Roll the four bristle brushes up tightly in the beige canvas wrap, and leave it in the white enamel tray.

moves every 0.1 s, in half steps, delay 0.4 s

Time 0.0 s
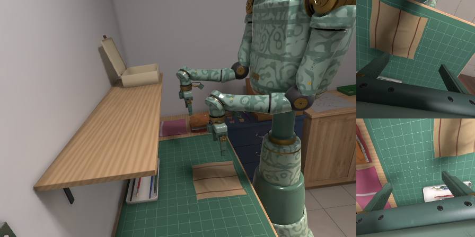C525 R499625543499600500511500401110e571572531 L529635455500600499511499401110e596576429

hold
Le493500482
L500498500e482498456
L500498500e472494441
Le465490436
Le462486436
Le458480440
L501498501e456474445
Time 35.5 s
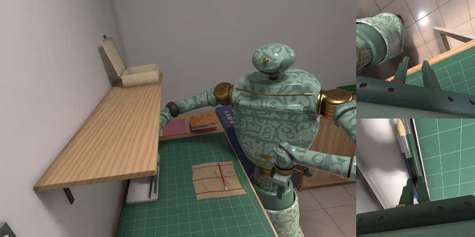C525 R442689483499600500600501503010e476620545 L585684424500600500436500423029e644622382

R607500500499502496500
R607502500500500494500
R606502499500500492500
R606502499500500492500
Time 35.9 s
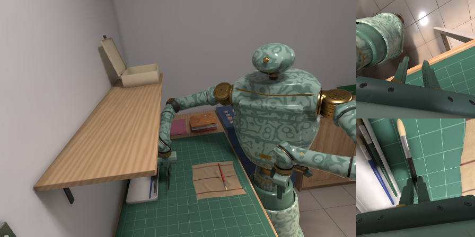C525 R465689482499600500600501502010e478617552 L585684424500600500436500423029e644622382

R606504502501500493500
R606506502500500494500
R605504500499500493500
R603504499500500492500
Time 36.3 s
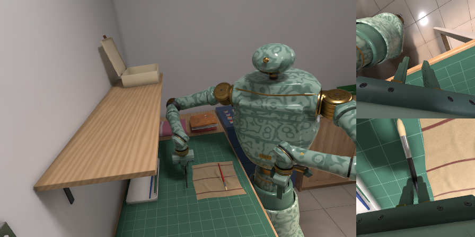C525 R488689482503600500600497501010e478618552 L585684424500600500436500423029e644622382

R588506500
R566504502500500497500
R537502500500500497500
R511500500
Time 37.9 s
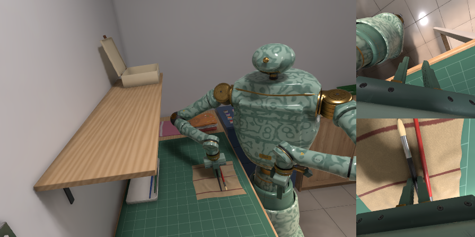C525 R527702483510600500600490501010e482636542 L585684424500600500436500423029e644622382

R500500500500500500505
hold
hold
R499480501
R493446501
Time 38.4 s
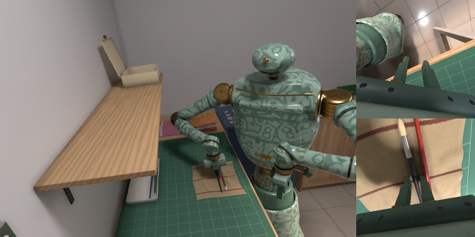C525 R527702483510600500600490501020e482637542 L585684424500600500436500423029e644622382

R469438500
R432458500500498503500
R405478501
R393492503500500503500
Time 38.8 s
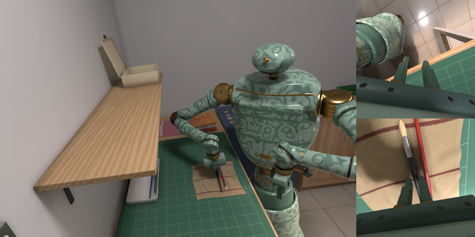C525 R527699483510600500600490501015e482636542 L585684424500600500436500423029e644622382

R391498501501500504500
R393498503501500504500
R393498503499500504500
R393498503499500504500
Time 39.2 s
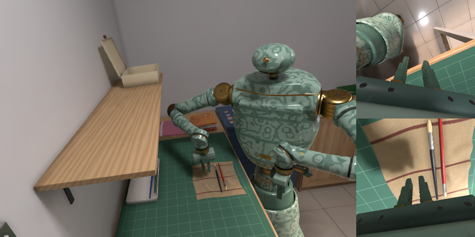C525 R511690483508600500600492501015e479625548 L585684424500600500436500423029e644622382

R393498503500500506500
R393500503
R394500501500498506500
R394500501
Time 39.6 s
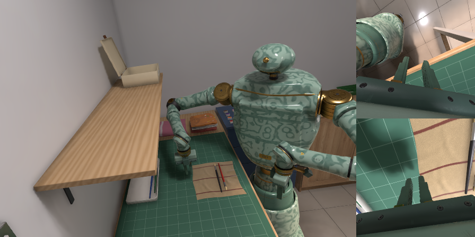C525 R487690483506600500600494501015e479618553 L585684424500600500436500423029e644622382

R393498503500500506500
R393498503
R404500503
R421500500500500506500
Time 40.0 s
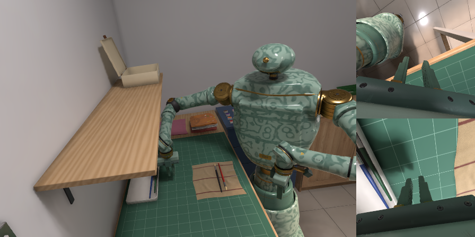C525 R463690484503600500600497502015e478618552 L585684424500600500436500423029e644622382

R448500498
R477500500
hold
hold
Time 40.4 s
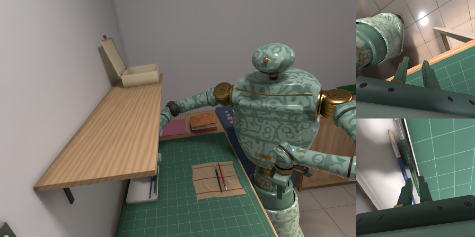C525 R441690484502600500600498502015e477620546 L585684424500600500436500423029e644622382

hold
R500520500500498500503
R496538501500496500500
R497538500
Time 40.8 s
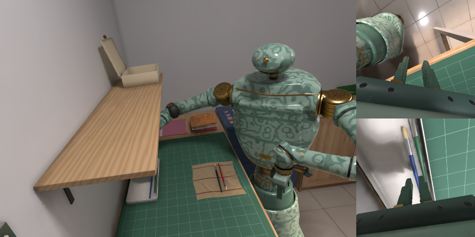C525 R436690484500600500600500502015e476622543 L585684424500600500436500423029e644622382

R500528500
R501524501
R501522501
R500514500
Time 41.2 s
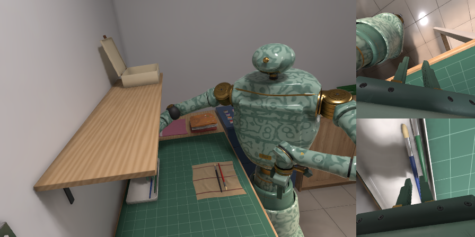C525 R435696484500600500600500504018e477624542 L585684424500600500436500423029e644622382

hold
hold
R501498501
hold
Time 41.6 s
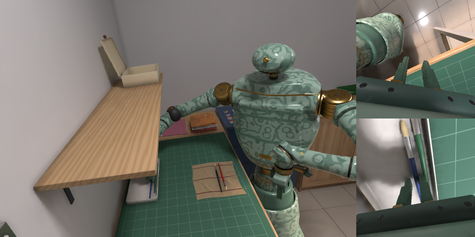C525 R435700484500600500600500504018e477626540 L586684424500600500436500423029e644622382

R500498500500500500482
hold
hold
hold
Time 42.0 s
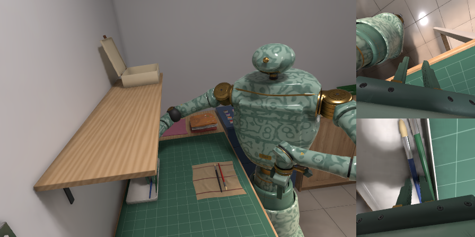C525 R435701484500600500600500504018e477627540 L585684424500600500436500423029e644622382

R501494501
R500474500
R500454500
R501448501
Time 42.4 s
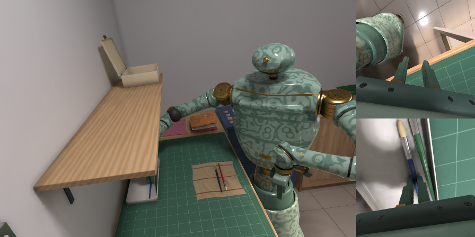C525 R435701484500600500600500504010e477627540 L585684424500600500436500423029e644622382

R501454501
R499474501
R500492500
hold
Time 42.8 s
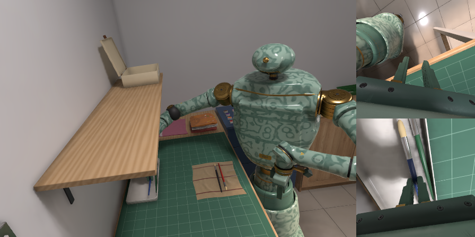C525 R435695484500600500600500504010e477624541 L585684424500600500436500423029e644622382

hold
R534496500
R569494499500502500500
R589494499
R599494497
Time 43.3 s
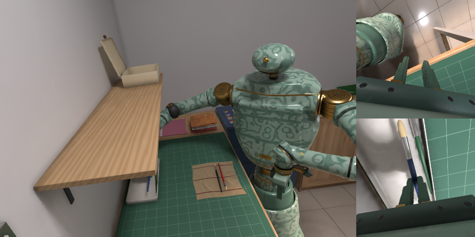C525 R435690484500600500600500504010e476622543 L585684424500600500436500423029e644622382

R603496499500502497500
R606498499500504497500
R605498497
R606500499
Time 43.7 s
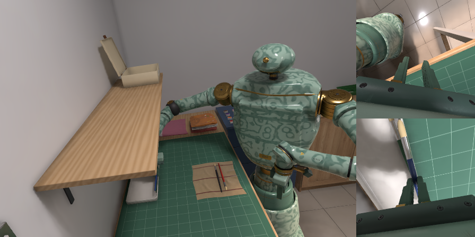C525 R448689484499600500600501503010e477619549 L585684424500600500436500423029e644622382

R606502499
R605502497500502497500
R605504497500502494500e499514484
R605504497e497518477
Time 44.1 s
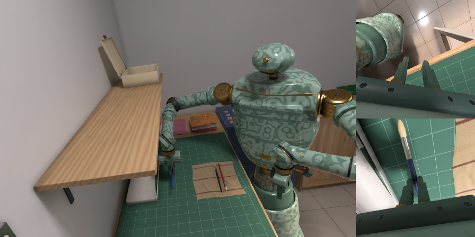C525 R470689483499600500600501501010e478617554 L585684424500600500436500423029e644622382

R605504497501500496500
R602506497501500496500
R586506499
R566504499500498497500
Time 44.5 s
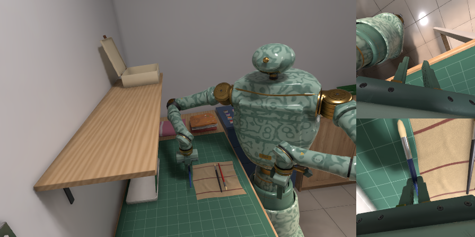C525 R493689483501600500600499500010e479619552 L585684424500600500436500423029e644622382

R537502500
R513500501499500499500
hold
hold
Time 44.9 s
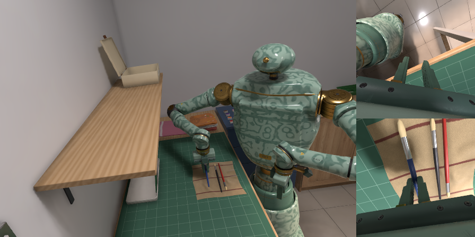C525 R514691482503600500600497500010e479627545 L585684424500600500436500423029e644622382

R506526500
R510550501
R508550503
R504538501
